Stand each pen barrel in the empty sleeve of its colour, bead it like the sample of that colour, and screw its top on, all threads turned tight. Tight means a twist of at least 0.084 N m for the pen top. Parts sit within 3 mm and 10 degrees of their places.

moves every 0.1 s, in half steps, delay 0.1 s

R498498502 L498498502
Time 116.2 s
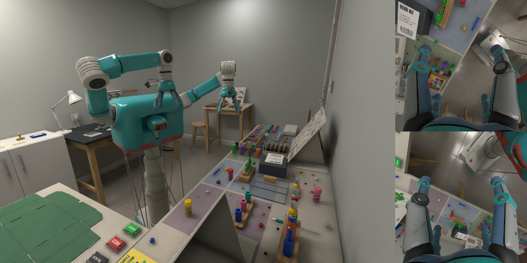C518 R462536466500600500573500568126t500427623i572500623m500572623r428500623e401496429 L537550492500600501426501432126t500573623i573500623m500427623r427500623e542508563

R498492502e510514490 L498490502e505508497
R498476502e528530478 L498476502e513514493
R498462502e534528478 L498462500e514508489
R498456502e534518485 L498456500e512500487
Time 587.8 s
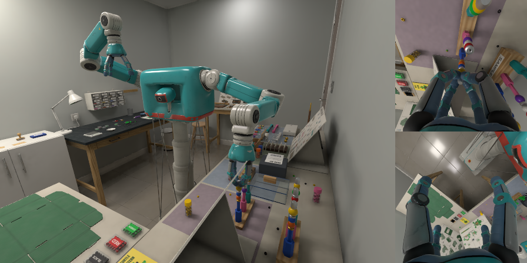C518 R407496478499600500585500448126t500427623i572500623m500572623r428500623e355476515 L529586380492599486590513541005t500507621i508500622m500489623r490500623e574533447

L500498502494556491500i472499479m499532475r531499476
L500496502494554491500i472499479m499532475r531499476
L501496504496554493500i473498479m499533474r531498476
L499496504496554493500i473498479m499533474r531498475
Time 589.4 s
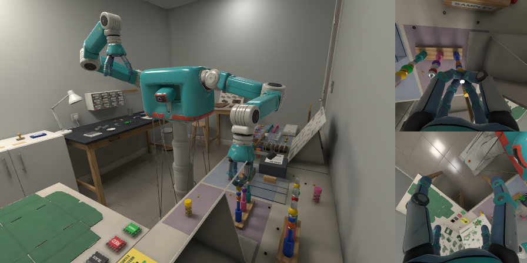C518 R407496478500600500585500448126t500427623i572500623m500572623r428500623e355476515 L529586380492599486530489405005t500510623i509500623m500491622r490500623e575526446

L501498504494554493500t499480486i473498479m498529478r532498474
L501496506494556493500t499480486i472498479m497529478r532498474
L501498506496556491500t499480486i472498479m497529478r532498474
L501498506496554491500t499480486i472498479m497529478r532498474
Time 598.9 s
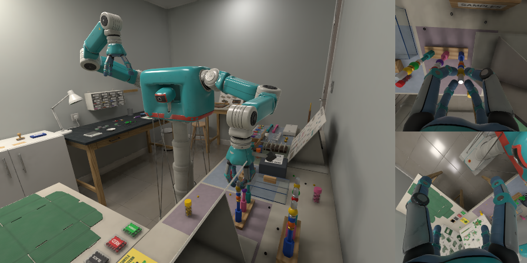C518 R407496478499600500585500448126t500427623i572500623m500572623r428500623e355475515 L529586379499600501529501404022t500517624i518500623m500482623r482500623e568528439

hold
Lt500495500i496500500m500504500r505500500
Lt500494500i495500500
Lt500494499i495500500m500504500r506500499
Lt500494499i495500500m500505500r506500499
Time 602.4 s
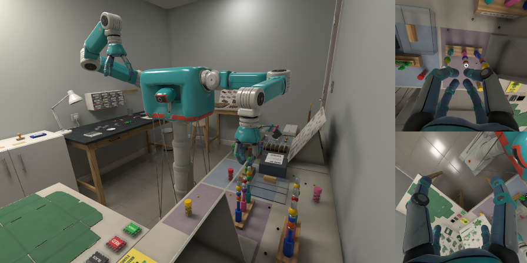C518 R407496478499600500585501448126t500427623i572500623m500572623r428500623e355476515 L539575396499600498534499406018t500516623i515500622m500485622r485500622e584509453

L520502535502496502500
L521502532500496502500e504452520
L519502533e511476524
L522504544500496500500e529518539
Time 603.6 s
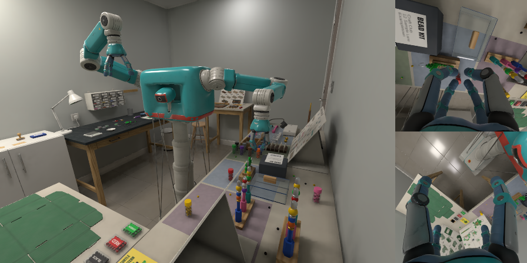C518 R407496478499600500585500448126t500427623i572500623m500572623r428500623e355475515 L562581438495600494547497412020t500517623i516500623m500484623r483500623e601525504

L552518591498492500500e452570629
L552518589498492502500e442552623
L552518591498490502500e437534616
L553516593498490500500e424536604
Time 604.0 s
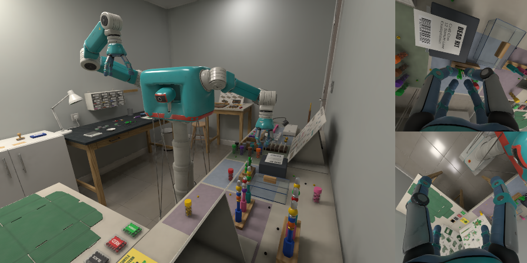C518 R407496478499600500585500448126t500427623i572500623m500572623r428500623e355475515 L574585458494600492553496416020t500517623i516500623m500484623r483500623e591540533

L553516593498492500500e417538589
L552520589498492502500e417534573
L546526582500492502500e427522559
L539534567500494500500e435524538
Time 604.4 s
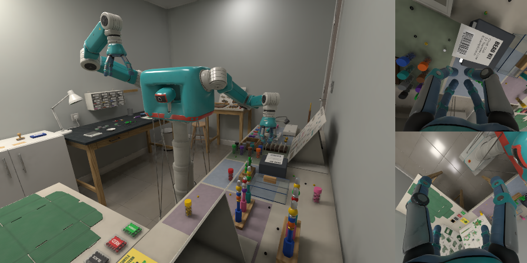C518 R407496478499600500585500448126t500427623i572500623m500572623r428500623e355476515 L584588476494599490559496419020t500517623i516500623m500484623r483500623e573547553

L522550538e446538514
L507566513500498500500e460540496
L500572502
L500568500
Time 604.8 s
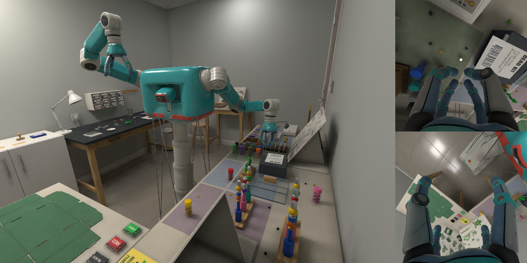C518 R407496478499600500585500448126t500427623i572500623m500572623r428500623e355475515 L591600488493599489562496421020t500517623i516500623m500484623r483500623e561554558

L500556500
L500542500
L498520500
L500504500
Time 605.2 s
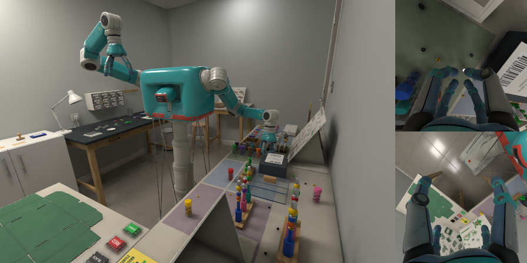C518 R407496478499600500585500448126t500427623i572500623m500572623r428500623e355475515 L591613488493599490562496421020t500517623i516500623m500484623r483500623e558558556

hold
hold
hold
hold
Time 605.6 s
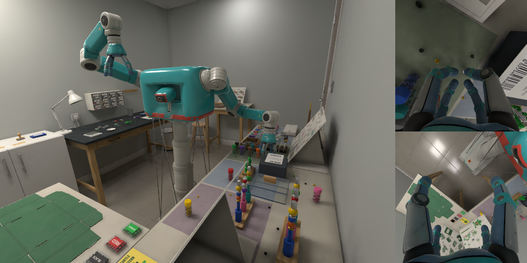C518 R407496478499600500585500448126t500427623i572500623m500572623r428500623e355475515 L591614488493599489562496422020t500517623i516500623m500484623r483500623e557559556

hold
hold
hold
hold
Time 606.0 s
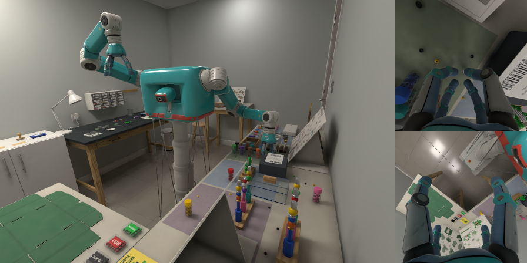C518 R407496478499600500585500448126t500427623i572500623m500572623r428500623e355475515 L591614488493599489562496422020t500517623i516500623m500484623r483500623e557559556

L500498500
hold
hold
L496514493
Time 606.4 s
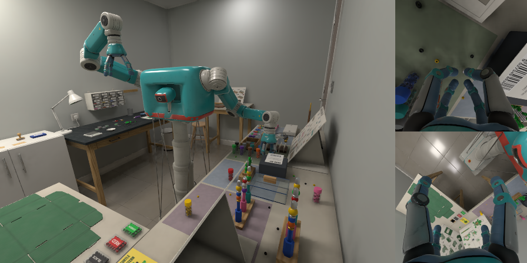C518 R407496478499600500585500448126t500427623i572500623m500572623r428500623e355475515 L591614488493599490562496422020t500517623i516500623m500484623r483500623e558559556

L493528485502500498500
L493530487
L496526493
L498520498
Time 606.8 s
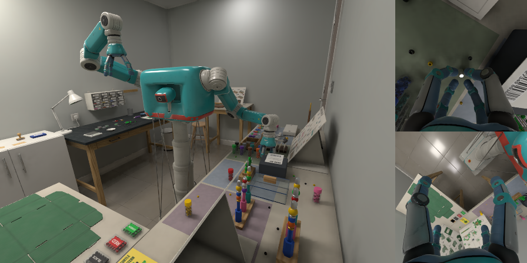C518 R407496478499600500585500448126t500427623i572500623m500572623r428500623e355475515 L590618486494599490562496421020t500517623i516500623m500484623r483500623e557561554

L498514500
L500506500
hold
Li501500501m500499500
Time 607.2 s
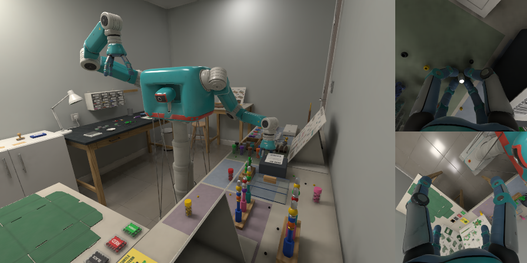C518 R407496478499600500585500448126t500427623i572500623m500572623r428500623e355475515 L589622486495599490562496422019t500517623i516500622m500484623r483500623e556562553

hold
Lt500496500i498500501m500504500r504500500
L498502498i497500501
Lt500496500i496500501m500505500r505500500
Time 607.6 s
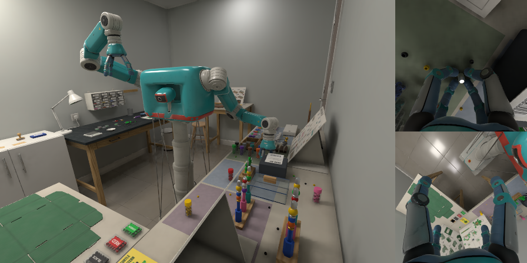C518 R407496478499600500585500448126t500427623i572500623m500572623r428500623e355475515 L590622486495599490562496422019t500516623i515500623m500484623r484500623e556562553

L498502498t500496500i496500500m500505500r505500500
Lt500496500i496500500m500505500r505500500
Lt500498500i500500501m500501500r501500500
Lt500497498i495500498m500505497r506500497
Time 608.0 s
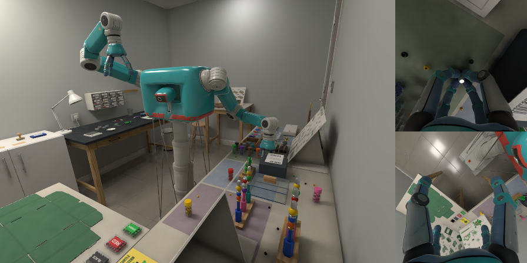C518 R407496478499600500585500448126t500427623i572500623m500572623r428500623e355475515 L589622486495599490562496422009t500512624i511500623m500489624r488500624e556562553

Lt500493495i490500494m500510494r511500493
Lt500494496
Li492500496r509500495
Lm500508496
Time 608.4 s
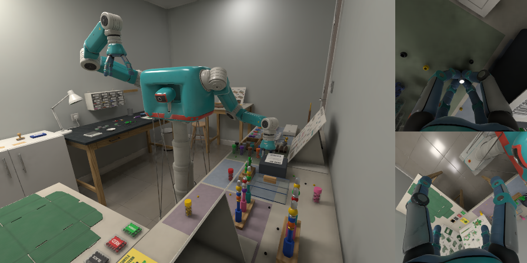C518 R407496478499600500585500448126t500427623i572500623m500572623r428500623e355475515 L589622485495599490562496422008t500511622i510500622m500490622r489500623e556562553

hold
hold
L500490500
L500478502
L503464503
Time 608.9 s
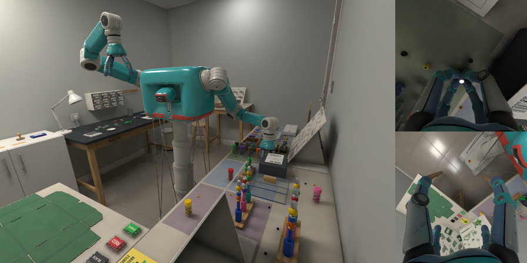C518 R407496478499600500585500448126t500427623i572500623m500572623r428500623e355475515 L589621485494599490562496421008t500511622i510500622m500490622r489500623e556562553

L503454503e508490507
L503442503e510486508
L502430502e516480509
L500426502
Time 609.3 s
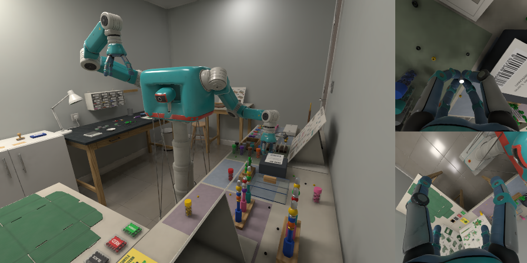C518 R407496478499600500585500448126t500427623i572500623m500572623r428500623e355475516 L590610486495599490562496422008t500511622i510500622m500490622r489500623e558559555

L498428498500502500500
L490436480500504500500
L477448458500504502500
L463462434500508502500
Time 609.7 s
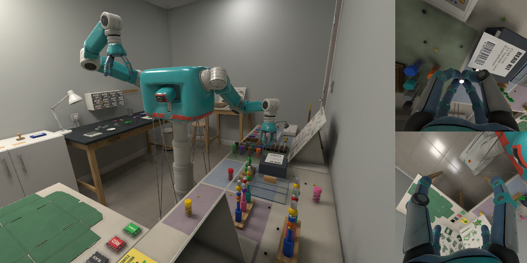C518 R407496478499600500585500448126t500427623i572500623m500572623r428500623e355475515 L588595483495599490560495420008t500511622i510500622m500490622r489500623e564554555

L454474418500510500500e542526428
L449478413500512500500e550516420
L448478411500512500500e571484419
L449478413500512500500e571472413
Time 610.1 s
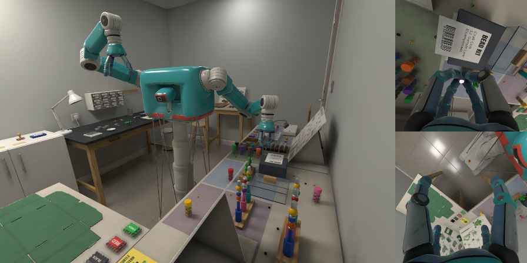C518 R407496478499600500585500448126t500427623i572500623m500572623r428500623e355476515 L578590465494599491554496416008t500511622i510500622m500490622r489500623e574558541

L451478412500510500500e567464404
L450478410500510502500e564456396
L448478411498512502500i491501495r509501495e552452391
L448476411498512500500e533464387
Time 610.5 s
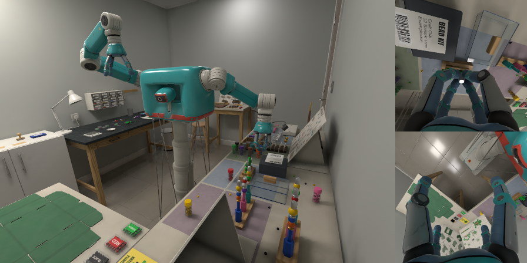C518 R407496478499600500585500448126t500427623i572500623m500572623r428500623e355475516 L567586445493599492547496412008t500511622i510500622m500490622r489500623e590549520

L449476413500512500500e510484383
L449478413500510500500e497492388
L449478413498510500500e487492392
L449476413498512500500e488472394
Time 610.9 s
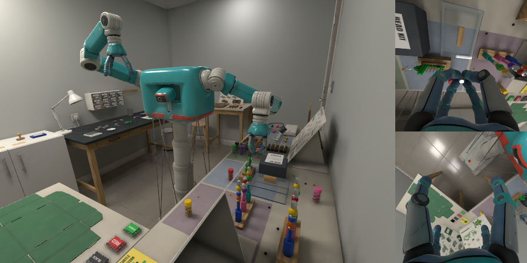C518 R407496478499600500585500448126t500427623i572500623m500572623r428500623e355475516 L555581425493599493539496408008t500511622i510500622m500490622r489500623e594544494

L449476413500512502500e484458395
L451478412500512502500e473464401
L451478412498512500500e462480408
L452484418498510500500
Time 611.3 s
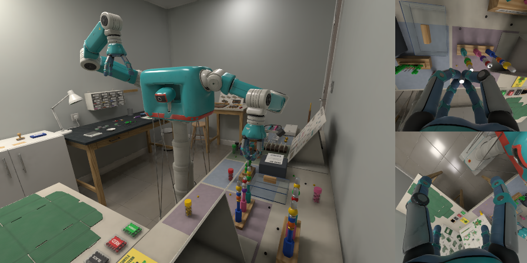C518 R407496478499600500585500448126t500427623i572500623m500572623r428500623e355475516 L544577405492599494530497405008t500511622i510500622m500490622r489500623e589537470

L456494428498508500500
L471508451498506500500
L484520475
L494514491i491501496r509501496
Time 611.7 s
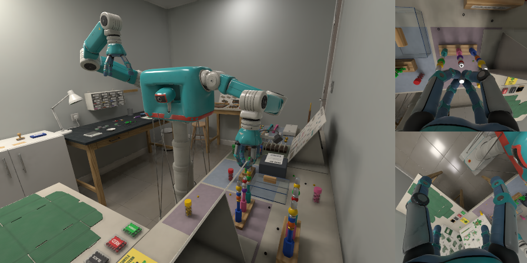C518 R407496478500600500585500448126t500427623i572500623m500572623r428500623e355476516 L536578391491599494525496403008t500511622i510500622m500490622r489500623e580536455

Li491501496r509501496
L500498502i491501495r509501495
Li491501495r509501495
Li491501495r509501495
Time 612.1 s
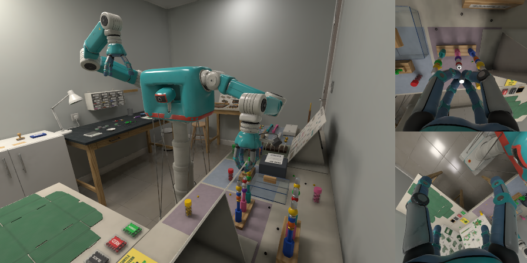C518 R407496478499600500585500448126t500427623i572500623m500572623r428500623e355476515 L536579391491599493525496403008t500511622i510500622m500490622r489500623e579537454

Li492501495r509501495
Li492501495r509501495
Li492501495r509501495
Li491501496r509501496
Li491501496r509501496
L500500500i491501496r509501496
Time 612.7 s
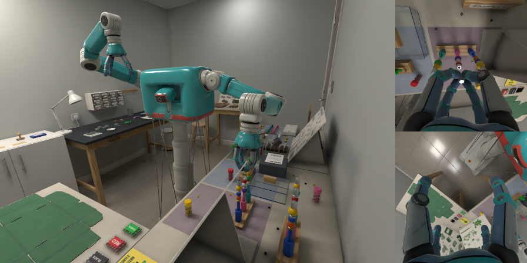C518 R407496478499600500585500448126t500427623i572500623m500572623r428500623e355476515 L536579391491599493525496403008t500511622i510500622m500490622r489500623e579537454

L502510500501500494500i491501495r509501495
L504518501500500490500i491501495r509502495
L502518502500500492500i491502495r509502495
L500516502i491502495r509502495
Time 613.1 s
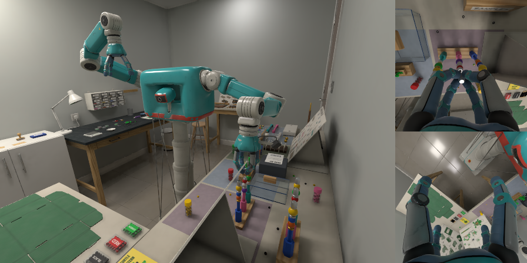C518 R407496478499600500585500448126t500427623i572500623m500572623r428500623e355476515 L536582391496600494525495403008t500511622i510500622m500490622r489500623e579537454

L502512500i492502495r509502495
L500510500i492502495r509502495
L498508500i492502496r509502496
L498508502i491502496r508502496
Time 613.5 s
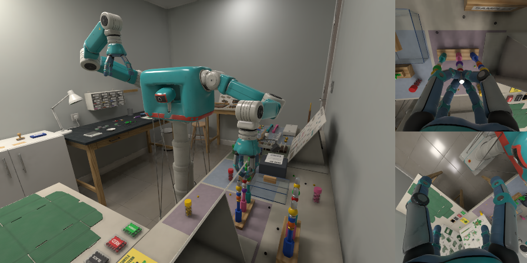C518 R407496478499600500585500448126t500427623i572500623m500572623r428500623e355476515 L536585390497600494525495403007t500511622i510500622m500490622r490500622e578538453

Li491502496r508502496
Lt500494497i491502496m501507497r508502496
Li491502496m501507497r508502496
Li491502496m501507497r508502496
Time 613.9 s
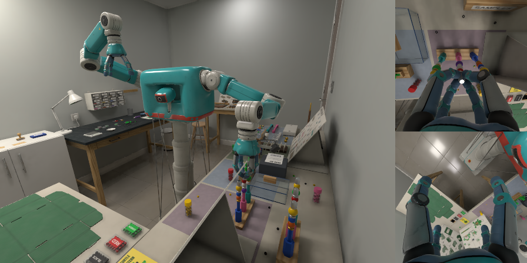C518 R407496478499600500585500448126t500427623i572500623m500572623r428500623e355476516 L536585390496600493525494403007t500511622i510500622m500490622r490500622e578538453

Li491502495r508502496
L502504502i491502496m501507497r508502497
L502502502i491502496m501507497r508502497
Li491502496m501507497r508502496
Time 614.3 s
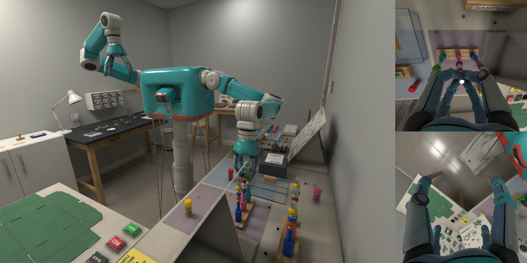C518 R407496478500600500585500448126t500427623i572500623m500572623r428500623e355476515 L536585390497600493525495403008t500511622i510500622m500490622r489500623e578538453

L500502502i491502496r509502496
Li491502495m501507496r509502496
Li491502495m501507496r508502496
Li491502495r508502496
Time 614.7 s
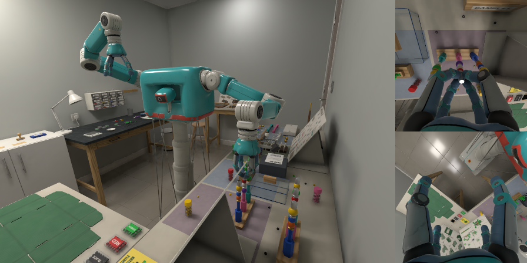C518 R407496478499600500585500448126t500427623i572500623m500572623r428500623e355476515 L536585390497600494525495403008t500511622i510500622m500490622r489500623e578538453

L500496502i491502496m501507497r509502496
L500492502i491502496m501507497r509502496
L500492502i491502495m501507497r509502496
Li491502495m501508496r509502495
